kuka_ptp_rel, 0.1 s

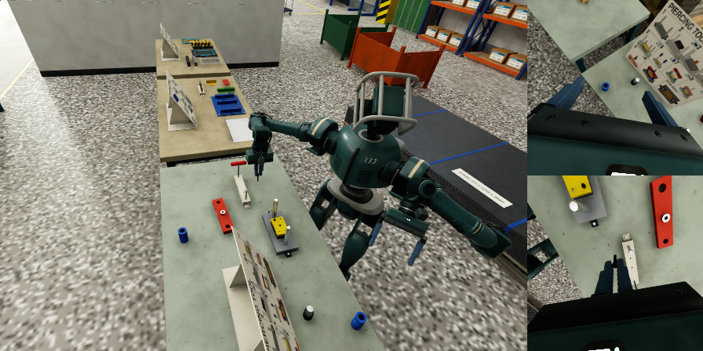R joints 80 70 -59 120 -82 111 -10, 366 -315 221, 0 -1 -100, 87 -50 1, 9. L joints 92 67 -55 127 -106 102 61, 442 303 342, 66 12 -75, 18 -98 0, 104. Torso joints 417. Base. Camera 1081 326 1024, -58 -49 -65, -69 73 6

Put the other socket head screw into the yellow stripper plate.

R: PTP_REL {A1 4.19, A2 -3.53, A3 -4.64, A4 -0.52, A5 0.95, A6 -1.41, A7 3.49}
R: GRIP(0.0)
L: PTP_REL {A1 0.00, A2 -0.26, A3 0.26, A4 -0.22, A5 0.03, A6 0.30, A7 -0.10}
SET_torso({t1 -1.4})
